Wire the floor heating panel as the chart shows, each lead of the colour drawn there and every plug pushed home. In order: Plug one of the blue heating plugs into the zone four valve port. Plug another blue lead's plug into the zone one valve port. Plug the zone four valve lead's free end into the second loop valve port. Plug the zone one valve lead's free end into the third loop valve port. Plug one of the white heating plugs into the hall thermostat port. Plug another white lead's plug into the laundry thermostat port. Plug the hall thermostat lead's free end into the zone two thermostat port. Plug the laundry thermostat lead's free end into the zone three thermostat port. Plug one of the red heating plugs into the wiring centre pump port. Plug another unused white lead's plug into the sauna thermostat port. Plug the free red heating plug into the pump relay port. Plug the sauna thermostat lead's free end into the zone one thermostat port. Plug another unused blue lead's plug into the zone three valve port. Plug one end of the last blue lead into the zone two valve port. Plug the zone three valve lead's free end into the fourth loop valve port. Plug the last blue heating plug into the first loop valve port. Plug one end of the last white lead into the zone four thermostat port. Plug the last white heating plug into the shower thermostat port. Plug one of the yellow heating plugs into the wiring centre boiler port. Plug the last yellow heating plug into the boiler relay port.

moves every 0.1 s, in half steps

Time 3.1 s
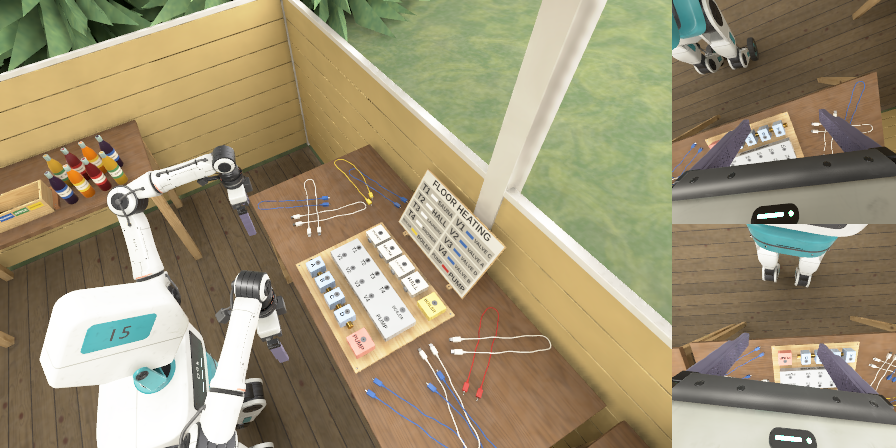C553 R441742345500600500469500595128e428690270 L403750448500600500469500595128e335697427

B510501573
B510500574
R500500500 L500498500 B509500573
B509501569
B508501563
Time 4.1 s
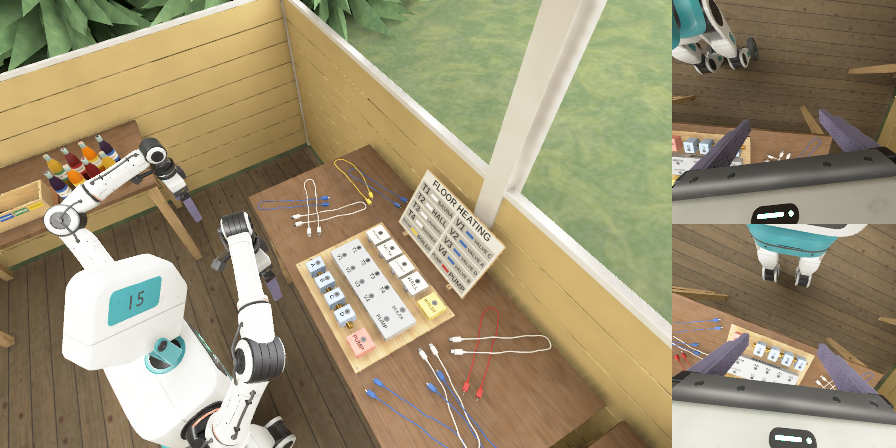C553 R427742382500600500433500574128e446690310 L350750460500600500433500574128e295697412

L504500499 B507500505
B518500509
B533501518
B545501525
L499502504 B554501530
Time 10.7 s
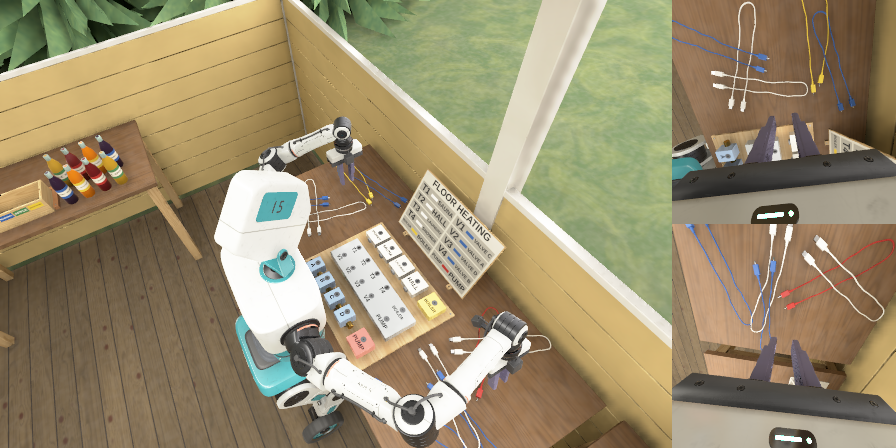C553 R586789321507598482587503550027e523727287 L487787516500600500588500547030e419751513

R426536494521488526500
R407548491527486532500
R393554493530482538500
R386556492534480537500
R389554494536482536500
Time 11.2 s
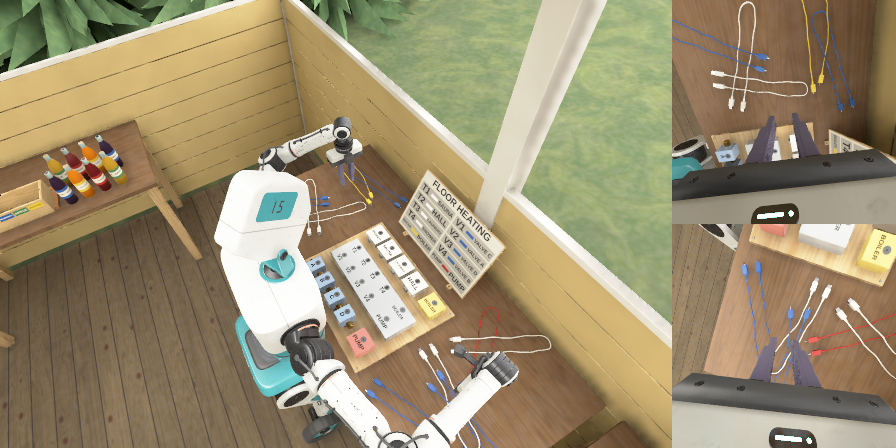C553 R559803318477597509575512565027e513741272 L487787516500600500588500547030e419751513

R387556494536482536500
R386556492538482534500
R388556492540484533500
R391554493539486531500
R401548494536488526500
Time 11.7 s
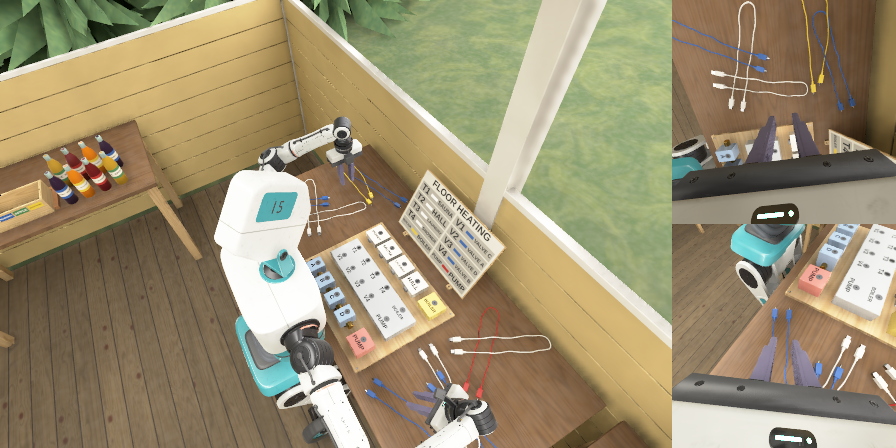C553 R528818316446577535560506579027e499755261 L487787516500600500588500547030e419751513

R416540493531490523500e469510483
R441528495523492517500e488496493
R466518496515496509500
R485508498
hold
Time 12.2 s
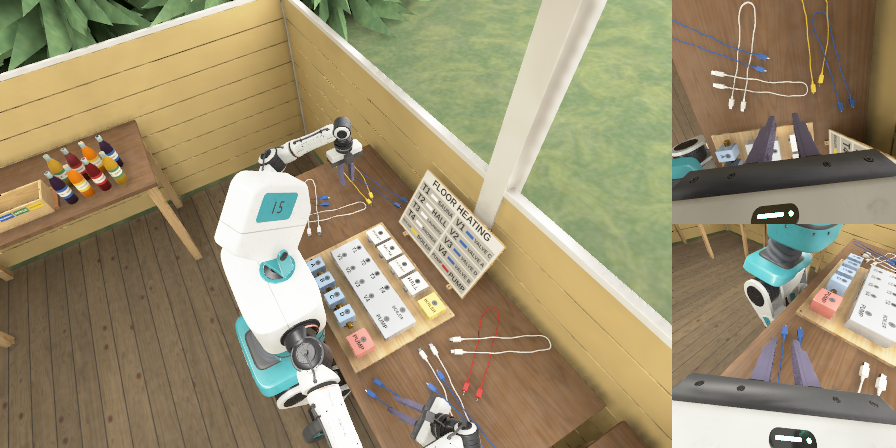C553 R516824315437565543556499583027e493756259 L487787516500600500588500547030e419751513

R500502500500498500500
hold
R500500500
hold
hold
R490508509
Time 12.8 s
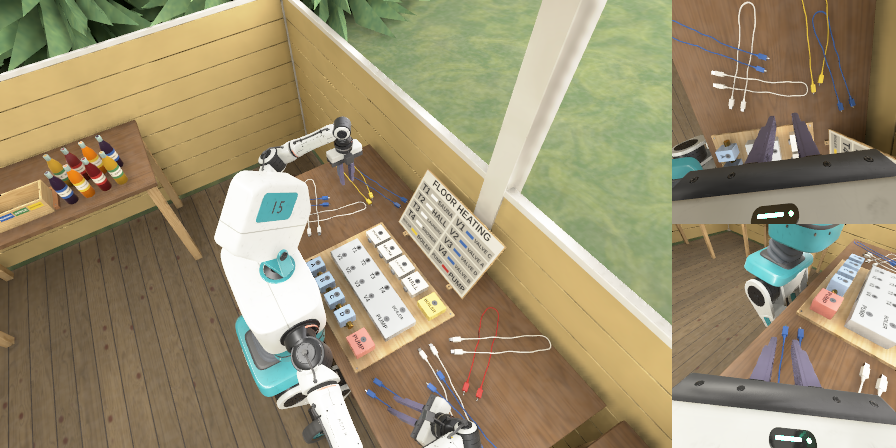C553 R516824315437564543556499583027e493756259 L487787516500600500588500547030e419751513

R478518518
R460534531
R446546541
R445548541
R453546535e511490501
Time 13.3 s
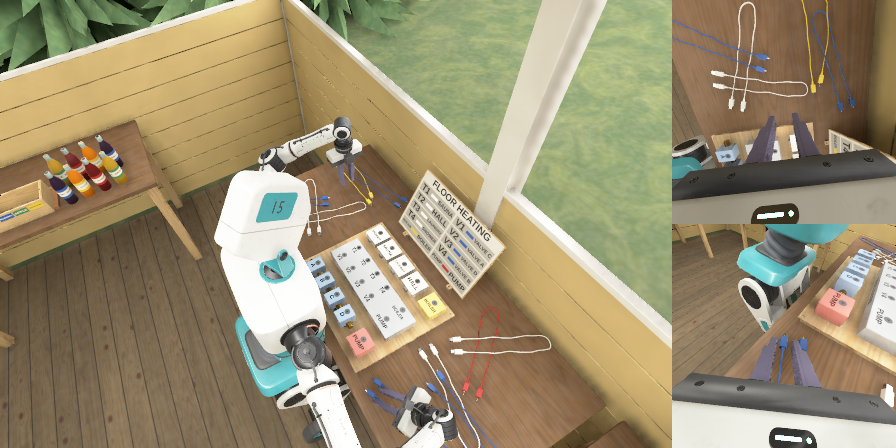C553 R503835325437564543556500583027e492756258 L487787516500600500588500547030e419751513

R469542524500500500500
R483536513
R493524506
R497514503
R499508502
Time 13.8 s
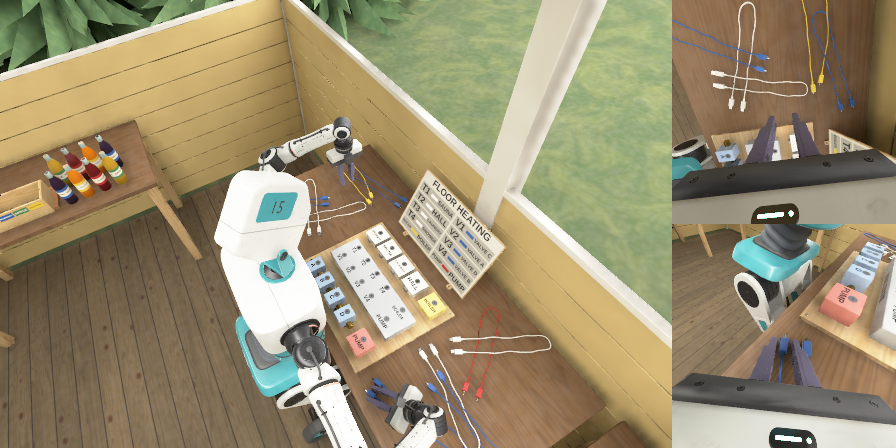C553 R500842327436564543555500583027e496754260 L487787516500600500588500547030e419751513

hold
hold
R498504501500500500473
R498502501
hold
hold
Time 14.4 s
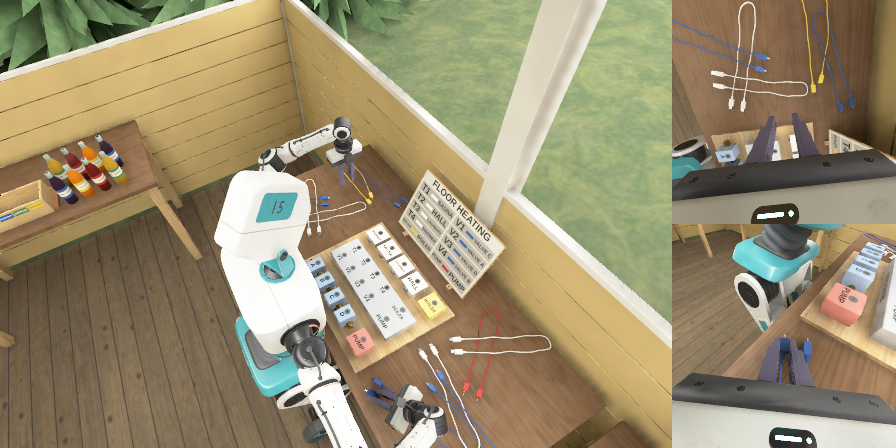C553 R500842327436564542555500583015e496754260 L487787516500600500588500547030e419751513

R501502502
hold
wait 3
R501492502e499500498 L498502501499492498497e488492501
R501480502499502498500 L494506502501482496500e476484502
R499462502494506502500 L485510506500466494500e460484504
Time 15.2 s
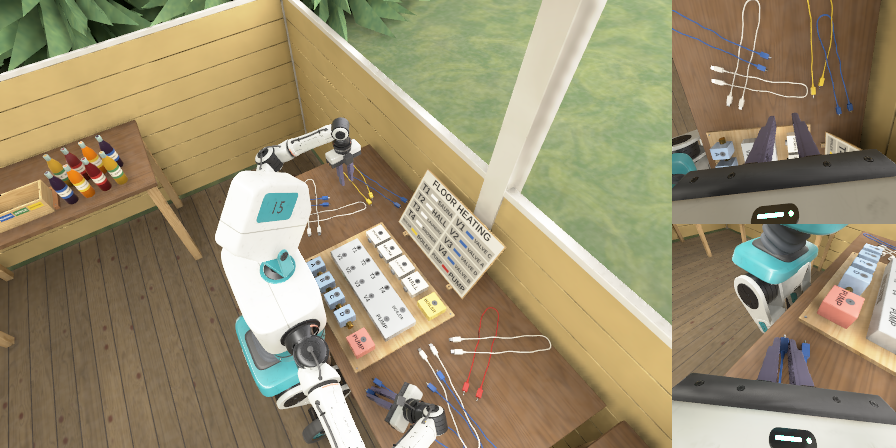C553 R500839328437565543556501583015e494754259 L486788517502600500583498556030e416750514

R500444506489512507500 L479514507497452490500e449492503
R502428514480522511500 L475520508495438487500
R501414518472532518500 L473522509494430485500
R502404522465540524500 L471520509492428486500
R501404527459548527500 L472522511488428485500
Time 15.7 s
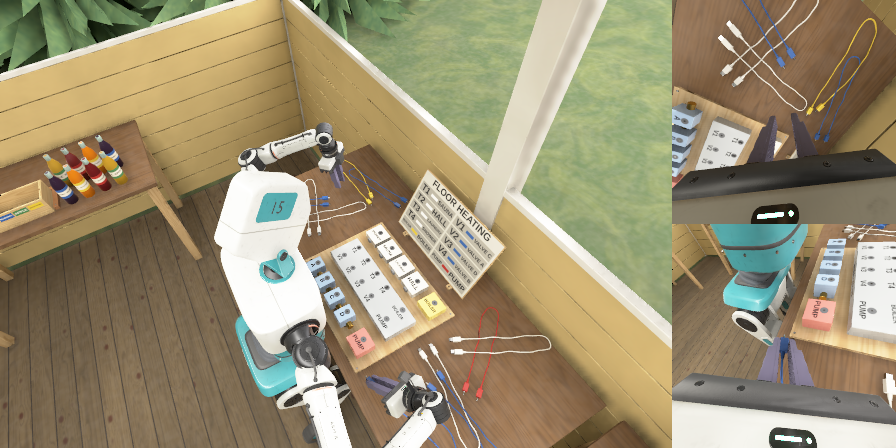C553 R500816332440567543575529559015e486753256 L479793519515599501534494594027e400751514

R502404531456552528500 L472522511486428485500
R503408534456554530500 L471522509486428485500
R503422545458556529500 L471522509484428486500
R504440555458556529500 L472522511481428484500
R505460569459556531500 L472522511478430485500
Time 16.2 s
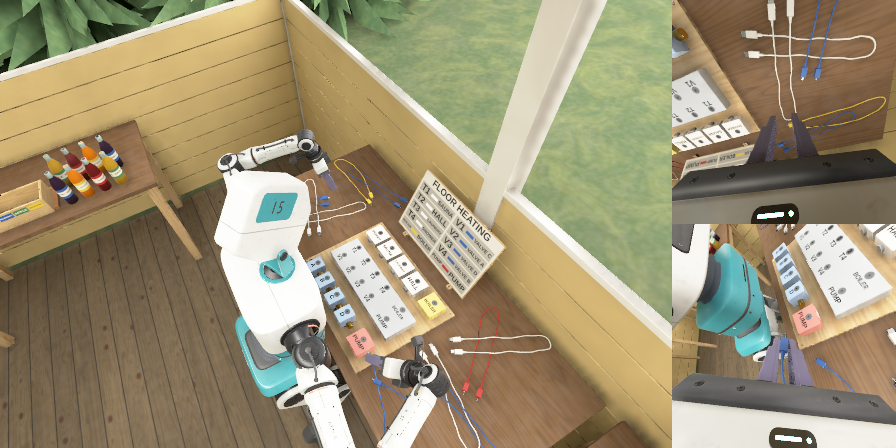C553 R501796344445571544578563497015e489752257 L471799522530595501466509594027e380751510

R506480581459558531500 L471522509476432486500
R508496593459558531500 L471522509476432486500
R509508599460558531500 L471522509473432484500
R510514601462560530500 L472522511471432485500
R510514603462560530500 L472522511469434485500
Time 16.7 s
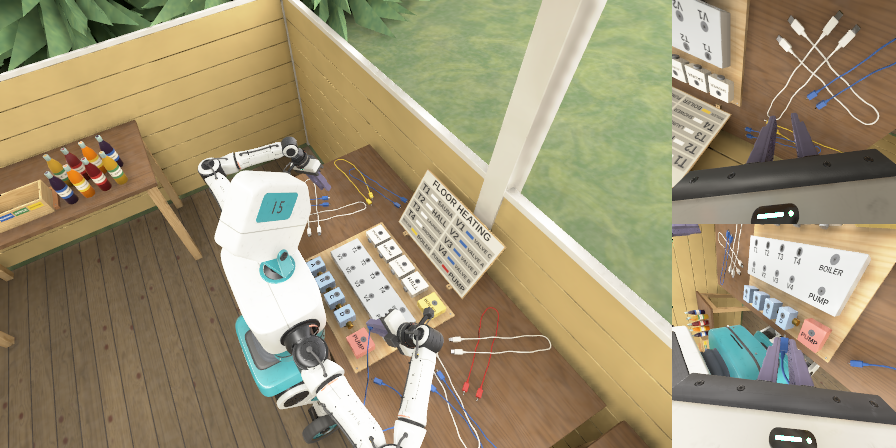C553 R503796371448572545539567437015e510751268 L463806525543590501421537548027e364748501

R510514603462560530500e578488569 L471522509467434484500e456490466
R510514603462560530500 L471522509465436484500e456494466
R510514603462560530500 L472520511463438485500e463492468
R510516601462560530500 L472522511463438485500e467490469
R511520590462562530500 L471524509461438485500e469490469
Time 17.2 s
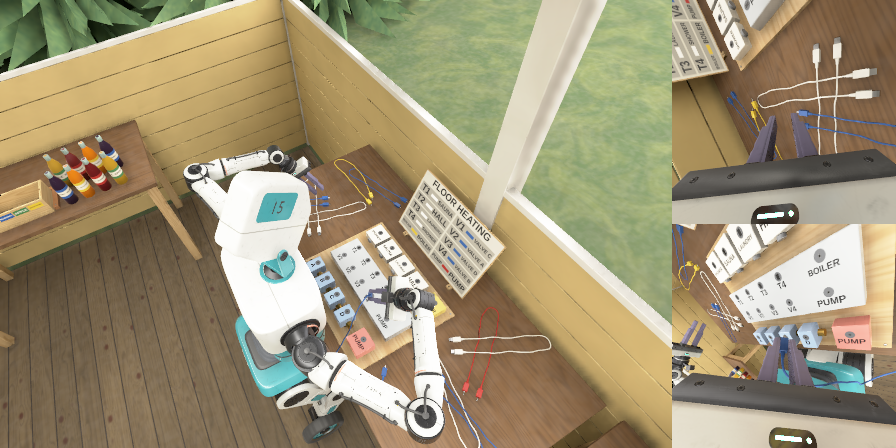C553 R505800399451574546478540411015e530748291 L455812528556583501419555480027e353745492

R509526576464562530500 L471522509459440484500e472492470
R509536558468558529500 L471522509457442484500e477498475
R506544540472554526500 L474520511455444485500
R504554522476544521500 L474520511453444485500
R502560508481532515500 L470522510453446485500
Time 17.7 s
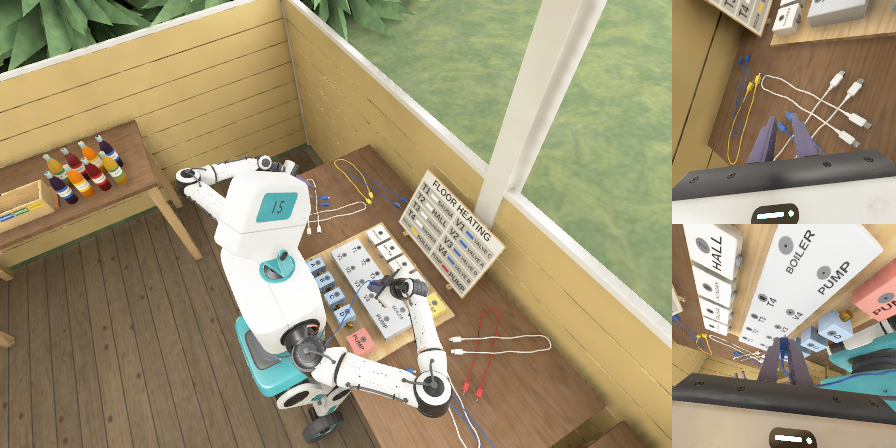C553 R506812411456576547432506427015e536746304 L447818530567574501455542421027e347744485

R502556501488520511500 L471522509452448483500e482518480
R502546499495510505500 L472522511450448484500e482522480
R500534500498504501500 L475520508453456487500
R500520500 L479516507460464490500
R500510500 L487512505471474491500
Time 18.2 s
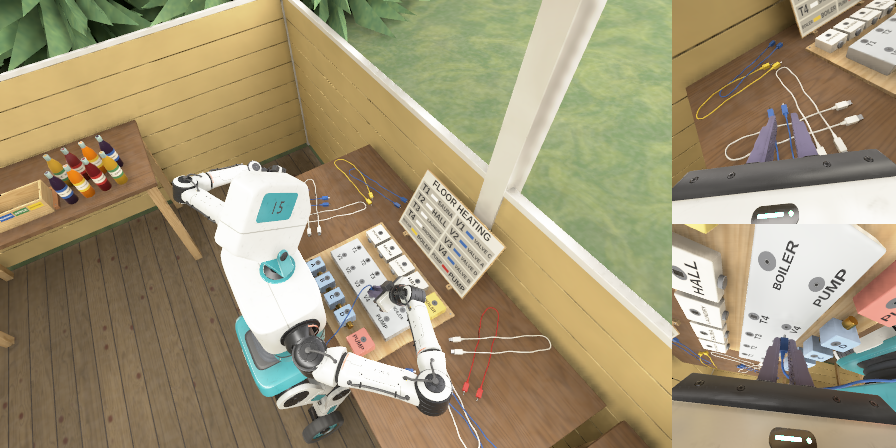C553 R506822411456577547427500432015e537750306 L441823533576565502498505400027e343748481

L490508503482484494500
hold
hold
L500500500500500500500
hold
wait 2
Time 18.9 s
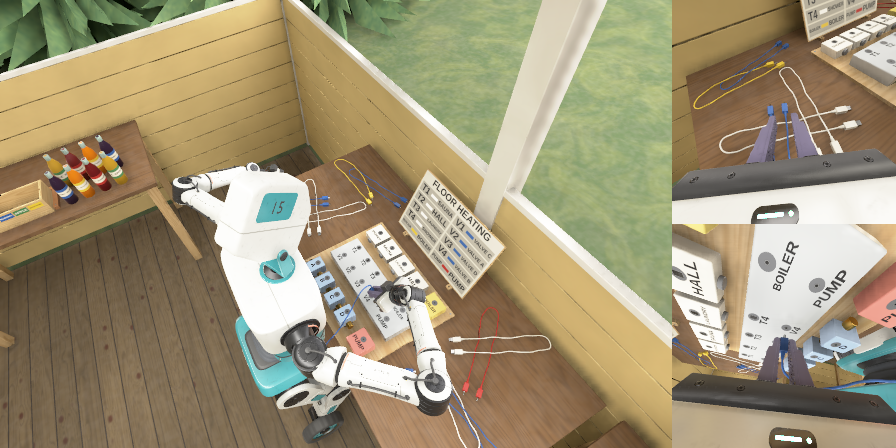C553 R506822411456577547427501432015e537750306 L440824533577564502503500400027e343749481

R499506498
R499512498
R499518498
R500522500
R500520500
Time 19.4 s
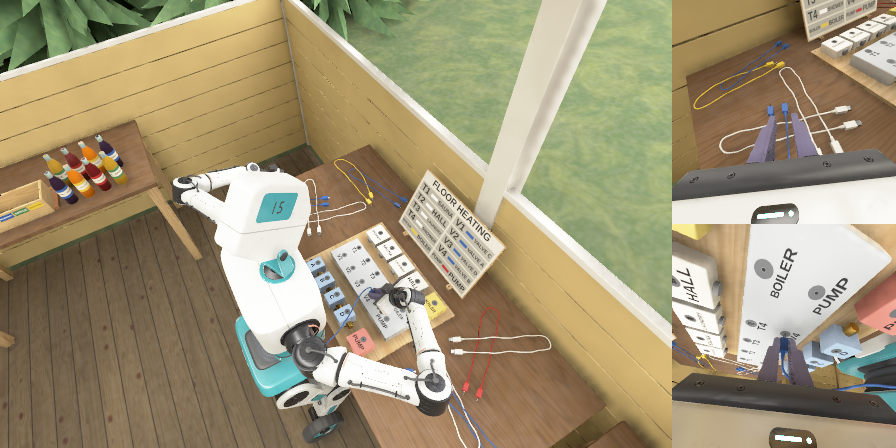C553 R506826410456577547427500432015e537752307 L440824533577564502503500400027e343749481

R500514500
R500510500
R499510498
R501510498
hold
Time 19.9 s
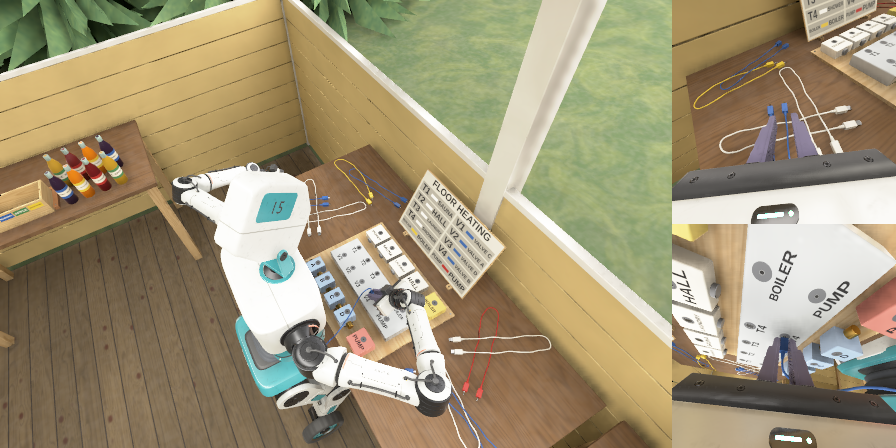C553 R506827410456576548427501432015e537753306 L440824533577564502503500400027e343749481

hold
R502510499
R502514499
R501518498
R501524498
R501526498
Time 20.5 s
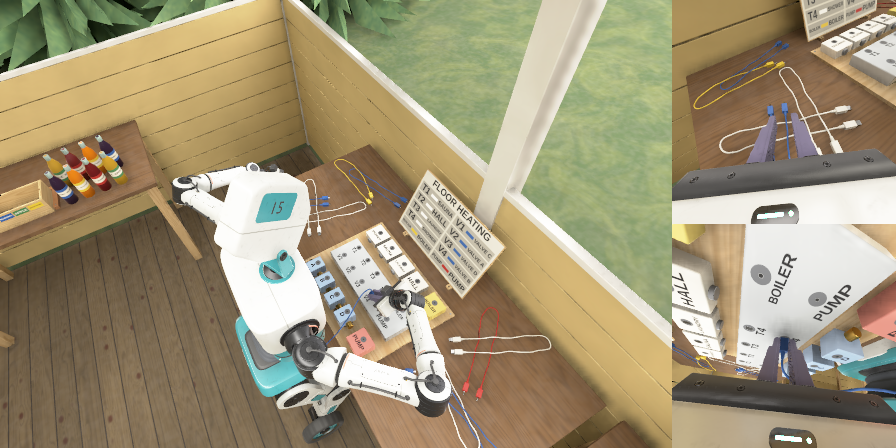C553 R506829411456576548427501432015e537754307 L440824533577564502503500400027e343749481

R501520498
R501522498
hold
hold
R501510498
R501502498495500497515
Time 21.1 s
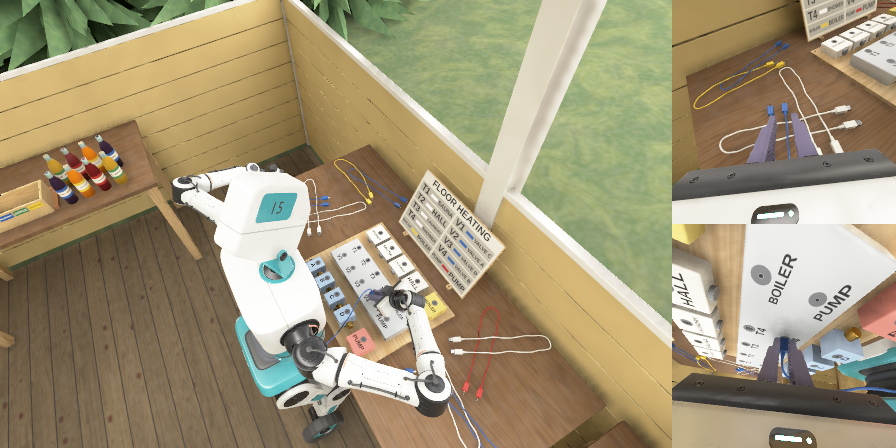C553 R506829411456576548427501432015e537754307 L440824533577564502503500400027e343749481

R501500498
hold
hold
R500498500 L502502499
R503490497 L512508499
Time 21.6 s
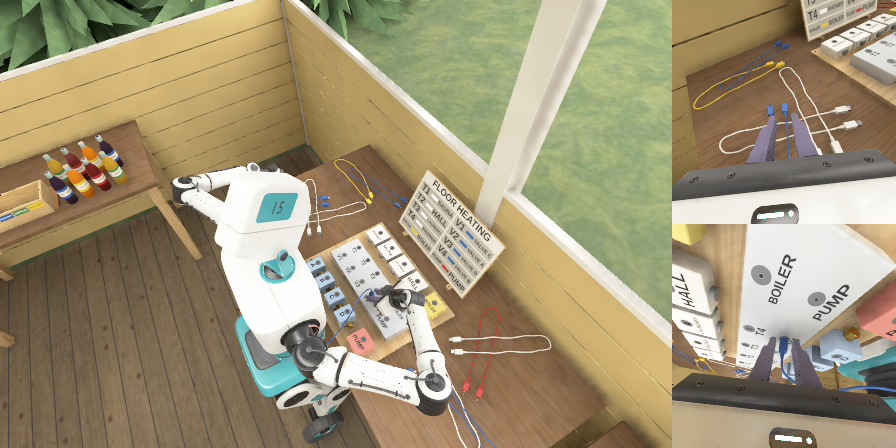C553 R506829410456577547427500432030e537753307 L440824533577564502503500400027e343749481

R508478492 L527518499
R513458486 L550534502
R518438481 L566546501500502500500
R522418474 L566550501
R529404470498502501500 L556548502
